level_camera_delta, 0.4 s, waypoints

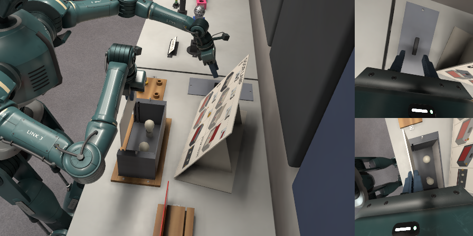R -115 706 866, 3 94 35, 99 1 -10, 2. L 205 839 1217, 41 91 -4, -10 0 -100, 45. Base. Camera 927, 4 67 74, 100 -5 0

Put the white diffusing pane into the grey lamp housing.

R508514506500500499498 L500500500 B500500500
